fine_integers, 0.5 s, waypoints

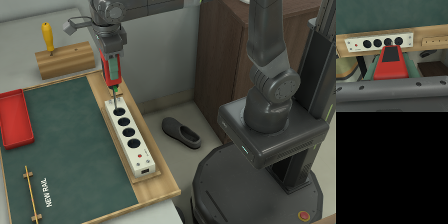R 550 -99 244, 1 -1 -100, -8 -100 0, 42. Camera 789 701 910, -32 -63 -71, -89 45 0
55047,-9889,24424,31340,-1245,96,4191

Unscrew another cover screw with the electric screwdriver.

56049,4337,24673,31382,-1239,124,3170
